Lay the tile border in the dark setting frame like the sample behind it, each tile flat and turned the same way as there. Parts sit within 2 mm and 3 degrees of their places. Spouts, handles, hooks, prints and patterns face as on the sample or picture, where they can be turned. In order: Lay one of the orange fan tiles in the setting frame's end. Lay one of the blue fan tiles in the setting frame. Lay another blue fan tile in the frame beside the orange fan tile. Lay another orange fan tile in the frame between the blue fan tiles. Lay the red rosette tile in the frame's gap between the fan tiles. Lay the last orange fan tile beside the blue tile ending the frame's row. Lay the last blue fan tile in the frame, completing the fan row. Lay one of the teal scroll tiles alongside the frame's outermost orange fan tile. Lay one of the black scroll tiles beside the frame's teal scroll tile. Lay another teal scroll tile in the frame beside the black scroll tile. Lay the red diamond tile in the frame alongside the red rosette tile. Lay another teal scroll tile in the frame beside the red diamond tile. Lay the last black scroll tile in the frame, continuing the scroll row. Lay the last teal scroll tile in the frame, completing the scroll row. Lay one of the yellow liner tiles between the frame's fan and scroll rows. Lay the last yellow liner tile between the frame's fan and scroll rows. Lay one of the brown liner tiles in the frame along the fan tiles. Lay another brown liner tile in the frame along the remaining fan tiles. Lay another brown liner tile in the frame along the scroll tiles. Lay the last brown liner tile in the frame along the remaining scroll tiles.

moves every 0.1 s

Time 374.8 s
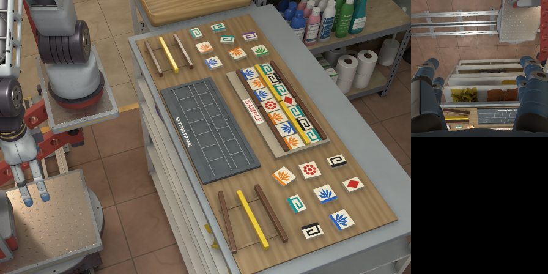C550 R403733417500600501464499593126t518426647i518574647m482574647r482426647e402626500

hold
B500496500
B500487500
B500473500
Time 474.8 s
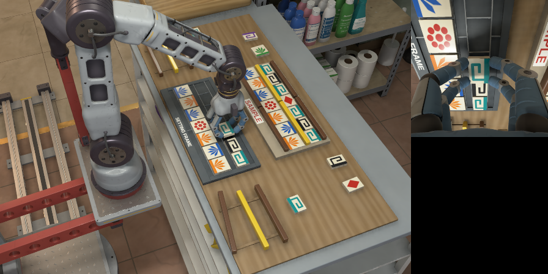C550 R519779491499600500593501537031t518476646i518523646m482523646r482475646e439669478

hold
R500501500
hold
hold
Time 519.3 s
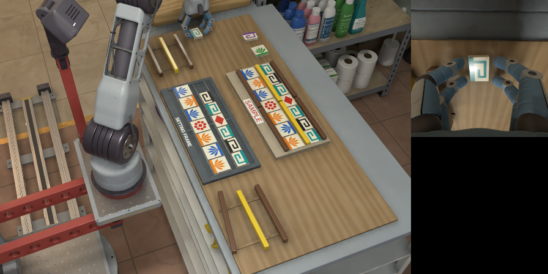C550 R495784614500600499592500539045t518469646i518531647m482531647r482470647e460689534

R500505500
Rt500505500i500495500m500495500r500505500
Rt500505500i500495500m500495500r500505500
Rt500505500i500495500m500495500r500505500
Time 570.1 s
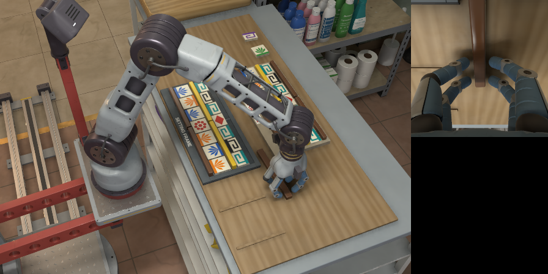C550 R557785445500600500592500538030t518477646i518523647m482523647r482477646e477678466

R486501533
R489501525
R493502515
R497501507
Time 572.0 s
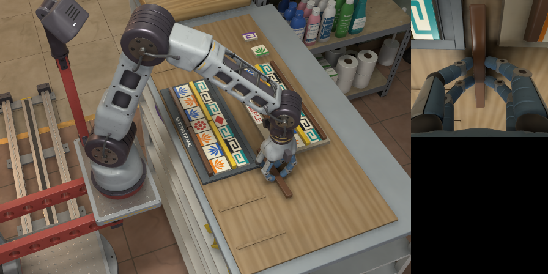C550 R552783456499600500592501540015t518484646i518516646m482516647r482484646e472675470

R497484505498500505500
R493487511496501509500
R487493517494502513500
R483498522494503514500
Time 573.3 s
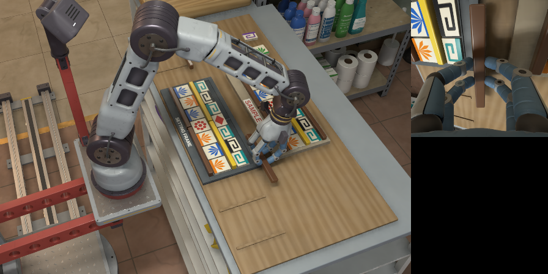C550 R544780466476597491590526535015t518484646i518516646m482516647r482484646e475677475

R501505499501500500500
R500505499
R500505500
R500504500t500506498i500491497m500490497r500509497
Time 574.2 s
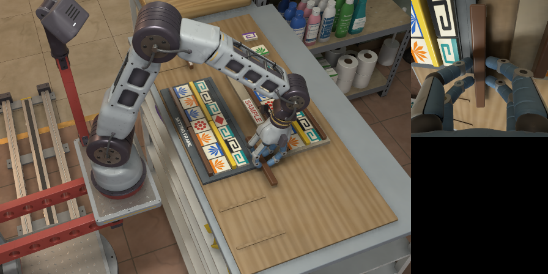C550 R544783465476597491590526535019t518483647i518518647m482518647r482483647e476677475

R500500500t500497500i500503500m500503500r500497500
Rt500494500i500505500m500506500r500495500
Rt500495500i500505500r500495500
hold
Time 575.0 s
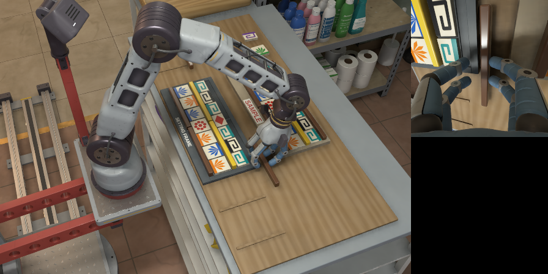C550 R544783465476597491590526535030t518477647i518524647m482524647r482477647e476677475

R502499499501500499500
R504499497501500497500
R507498491503500493500
R508498485504500489500t500502500i500498500m500497500r500502500
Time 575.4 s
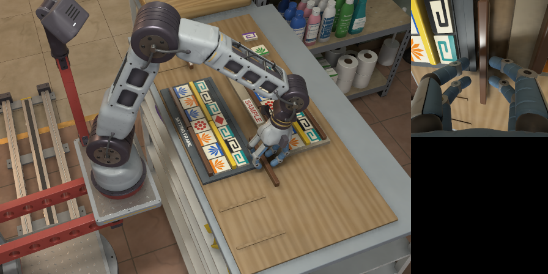C550 R545782464480598493591521536030t518477647i518523647m482524647r482477647e475677474

R508497481505500486500t500503500i500495499m500495499r500504499
R507498482505500486500t500506498i500490497m500490497r500510497
R505499487504500490500t500501500i500498500m500498500r500502500
R503500493502500494500i500502501m500502501r500498501
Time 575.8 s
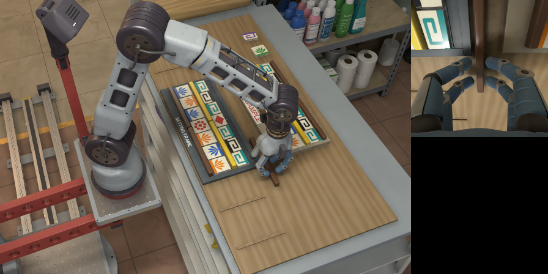C550 R549782457497600500593503536019t518481646i518517645m482517645r482483645e469674471

Rm500504501
hold
Rt500499500i500501500r500499500
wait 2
R500501500
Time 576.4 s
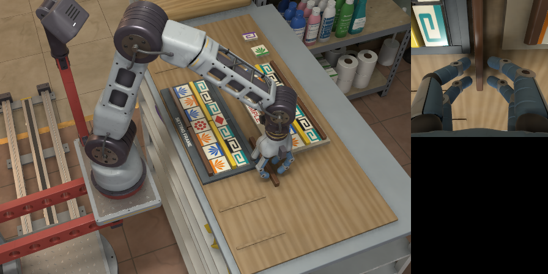C550 R549782457500600500593500536026t518479646i518521647m482521646r482479647e468674471

R500503501
R500504501
R500504500t500501500i500498500m500499500r500502500
R500503500t500504500i500495500m500496500r500505500
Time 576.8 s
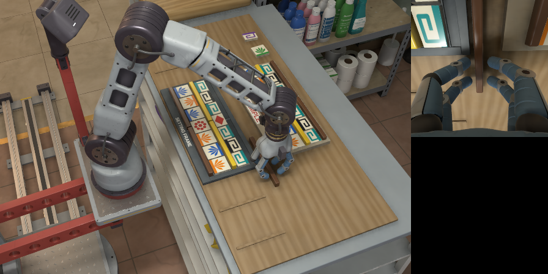C550 R549783457500600500593500536025t518479646i518521647m482521646r482479647e468674471

R500502500
Rt500504500i500495500m500496500r500505500
Rt500504500i500495500m500495500r500505500
Rt500504500i500495500r500505500
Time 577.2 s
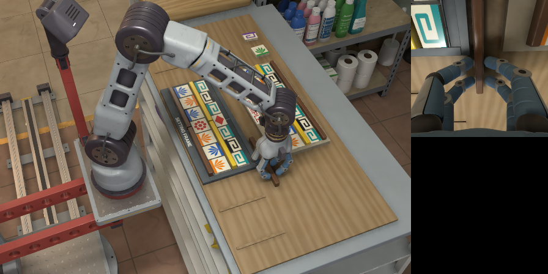C550 R549784457500600500593500536015t518484646i518515647m482516646r482485647e469674471

Rt500504500i500495500m500495500r500505500
Rt500504500i500499500m500495500r500500499
Rt500501500i500498499m500499500r500502499
R500500500t500504498i500493497m500495497r500507497
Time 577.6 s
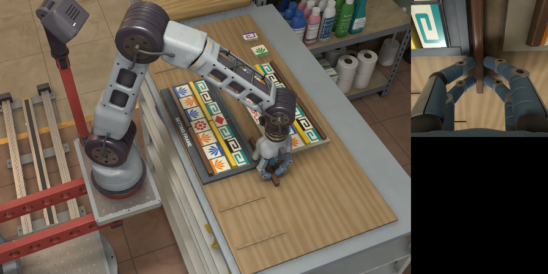C550 R549783457500600500593500536011t518486647i518514647m482514647r482486647e468674471

R500496500t500507497i500488495m500490496r500512496
R499491500t500509496i500485494m500487494r500515494
R497480503
R493474508r500513495
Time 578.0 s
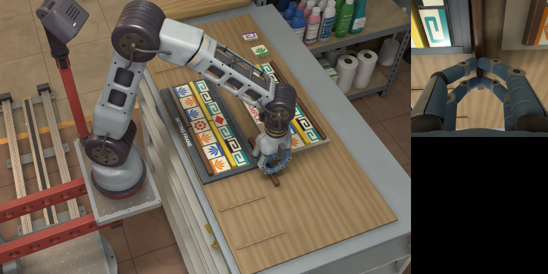C550 R548778458500600500593500536000t518492644i518504644m482507644r482494644e466674472

R483476519t500505498i500493497m500493497r500508497
R474485529
R467495536t500498502i500503503m500503503r500497503
R468502536t500500502i500501503m500501503r500499503
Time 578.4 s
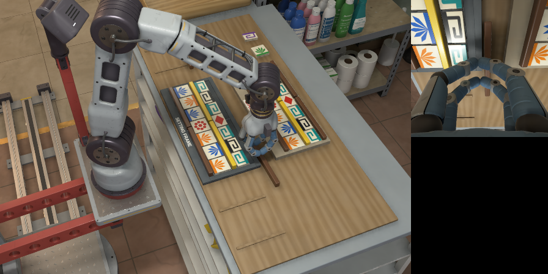C550 R538773470500600499593500536000t518491645i518506645m482508645r482494645e454671475

R475506527t500501502m500500502r500500502
R485507516t500503501i500498501m500497501r500503501
R494506507t500505500m500495500r500503500
R498503502t500503498i500494498m500495498r500505498
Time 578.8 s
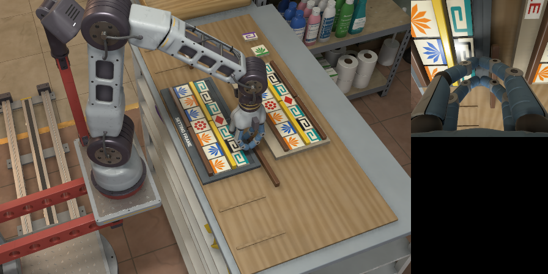C550 R532776476500600500593500536000t518493647i518506647m482507647r482494647e448670477

Rt500508496i500488495m500489495r500511495
Rt500504498i500492497m500493497r500508497
hold
Rm500494498
R501500500i500494497r500506497
R503500498t500500499i500500498m500499498r500501498
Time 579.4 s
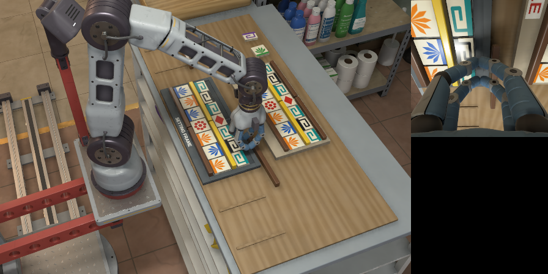C550 R532776476500600500593500536000t518493647i518505647m482507647r482495647e449670477

R506500494t500492499i500509499m500508499r500491499
R514500484t500486500i500516500m500514500r500484500
R522500474
R530502466500499500500
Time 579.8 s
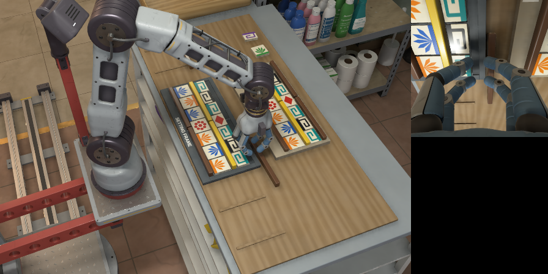C550 R538776470500600500593500536020t518481647i518517647m482517647r482483647e454670476

R532504463t500498500r500496500
R527508469500499500500
R519508478
R510507488
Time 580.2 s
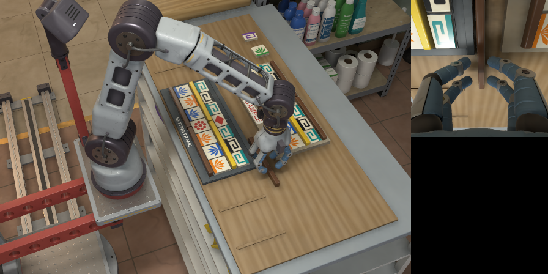C550 R548778457499600501593501537026t518479647i518521647m482521647r482479647e466673472

hold
R500501499
R500500500
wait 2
R500505500
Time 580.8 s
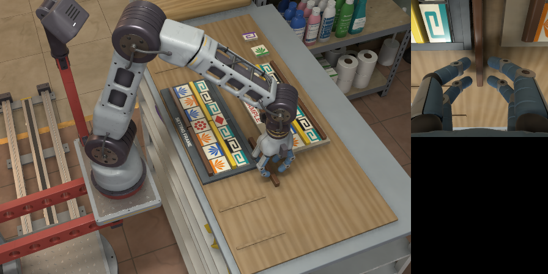C550 R549779456499600500593500537026t518479647i518521647m482521647r482479647e467674471

R500509500
R500511500
R500509500t500502500i500498500m500497500r500502500
R500508500t500505500i500494500m500494500r500505500
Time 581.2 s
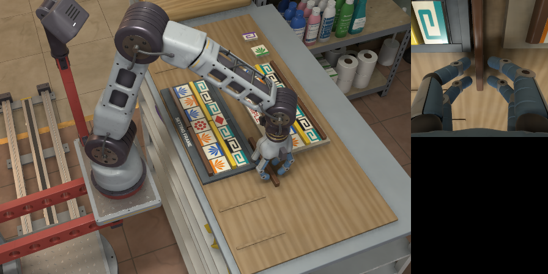C550 R549783456499600500593500537025t518479647i518521647m482521647r482479647e468674471

R500505500t500505500
Rt500505500i500494500m500494500r500505500
Rt500505500i500495500m500495500r500505500
Rt500502499i500497499m500496499r500503499
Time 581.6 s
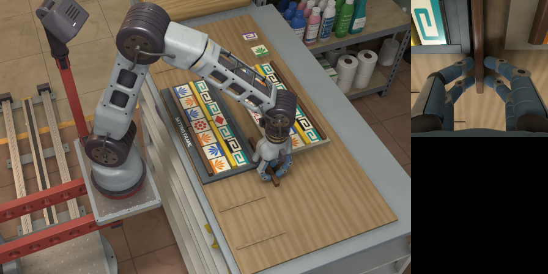C550 R549784456499600500593500537013t518485647i518514647m482514647r482485647e469675471

Rt500505498i500492497m500492497r500507497
R501500498t500508496i500487494m500487494r500512495
R503500495t500509496m500487494r500513495
R506500489
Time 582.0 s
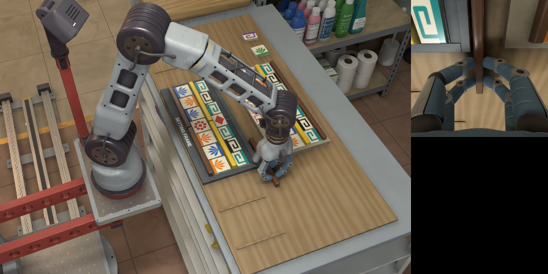C550 R550784455499600500593500538009t518487646i518512646m482512646r482487646e470675470

R508500483t500508497m500488495
R510500480
R510500481
R507500486
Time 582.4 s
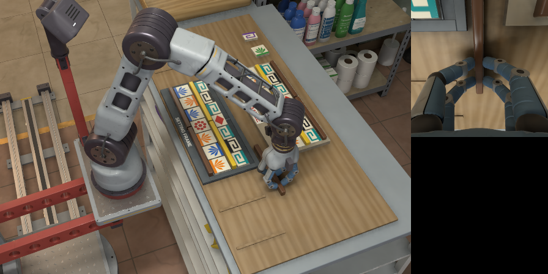C550 R553784448499600500593500537009t518487646i518512646m482512646r482487646e473676468

R504499492t500506498i500491497m500491497r500509497
R502499496t500502499i500497499m500497499r500503499
Rt500499500i500501500m500501500r500499500
hold
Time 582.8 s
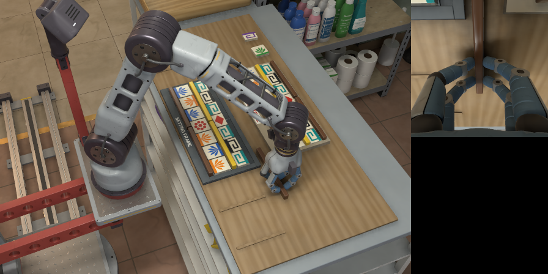C550 R554784446499600500593500537012t518486646i518514646m482513647r482485646e474677467

Rt500499500i500501500m500501500r500499500
Rt500499500
Rt500497500i500503500m500503500r500497500
hold
Ri500503500m500503500
Rt500499500i500503500m500503500r500498500
R499500501t500499500m500503500
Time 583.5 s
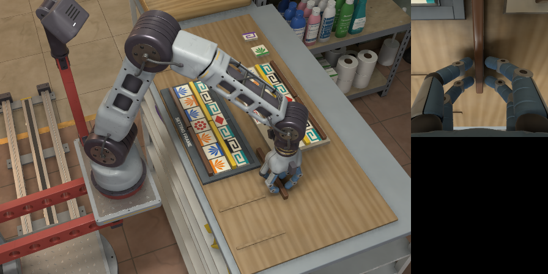C550 R554784446500600500593500537019t518482646i518517646m482517647r482482646e474677467

R498500504t500499500i500502500
R496500509t500499500
R493500517r500499500
R490499523
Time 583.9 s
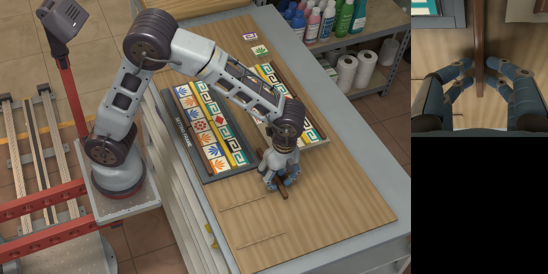C550 R553784449500600500593500537022t518481646i518519646m482519647r482481646e473676468

R491499521
R494500514
R498500507
hold
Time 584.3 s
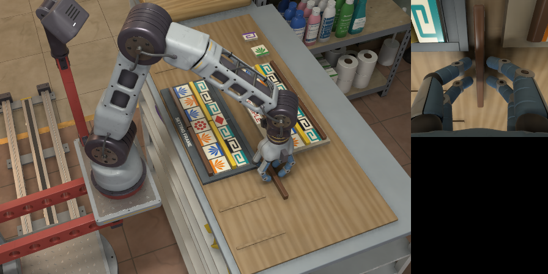C550 R550784456500600500593500537022t518481646i518519646m482519647r482481646e470675471

hold
hold
Rt500503500i500497500m500497500r500503500
Rt500504500i500495500m500495500r500504500
hold
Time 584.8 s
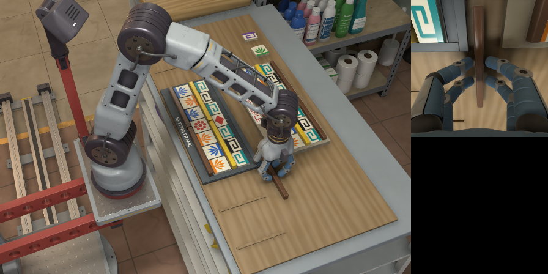C550 R550784456499600500593500537016t518484646i518516646m482516647r482483646e470675471

Rt500504500i500495500m500495500r500504500
Rt500504500i500495500m500495500r500504500
Rt500504500i500495500m500495500r500504500
Rt500499500i500501500m500499500r500501500
Rt500503499i500495498m500495498r500505499
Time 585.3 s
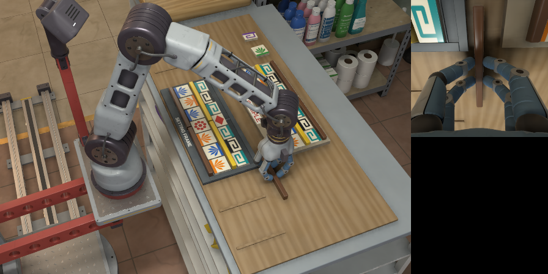C550 R550784456499600500593500537011t518486647i518513647m482513647r482485647e470675471

Rt500507497i500490495m500490495r500510496
Rt500510496i500486494m500487494r500514494
hold
hold
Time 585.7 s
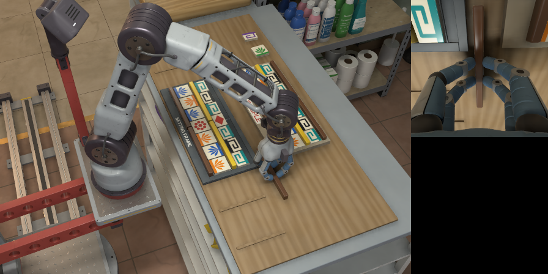C550 R550784456499600500593500537009t518487646i518512646m482512646r482487646e470675471

R500496500r500512495
R499492500
R498484503
R495479507
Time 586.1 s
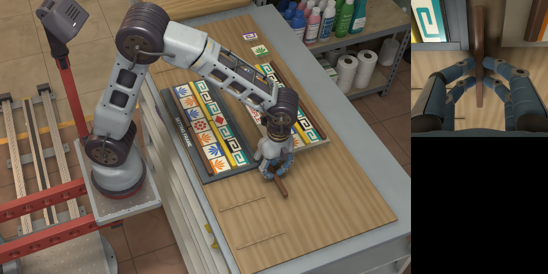C550 R550781456499600500593500537009t518487646i518512646m482512646r482487646e468674471

R487481518
R478487530
R469494543
R464498549500500501500
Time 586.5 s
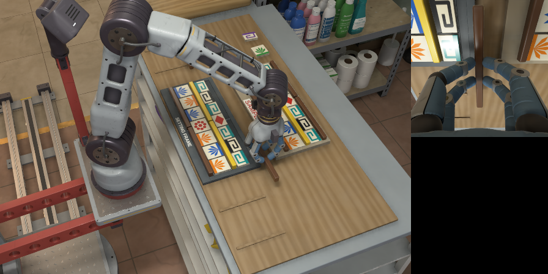C550 R542775467500600500593500537009t518487646i518512646m482512646r482487646e458671475

R464501548
R470501541
R479501528
R488502515
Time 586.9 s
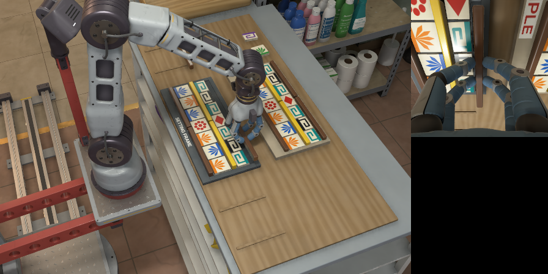C550 R530776484499600499593501537009t518487646i518512646m482512646r482487646e447669478

R496502506
hold
hold
hold
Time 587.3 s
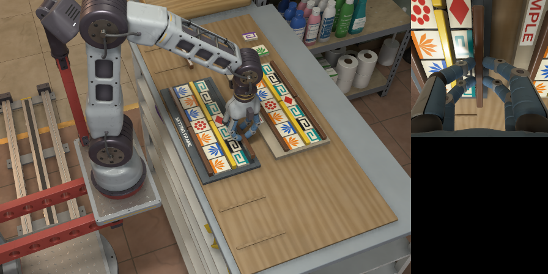C550 R529776485499600500593501537009t518487646i518512646m482512646r482487646e446669478

R500504500
R499508500499500501500
R499511500
R500510500
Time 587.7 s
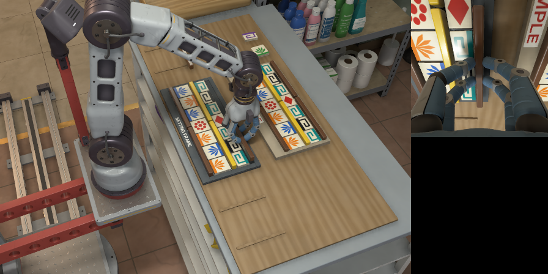C550 R529779485498600499593502537009t518487646i518512646m482512646r482487646e448670478

R500507500
R501505500t500507497i500491496m500491496r500510496
Rt500502499i500497499m500497499r500503499
Rt500499500i500501500m500501500r500499500
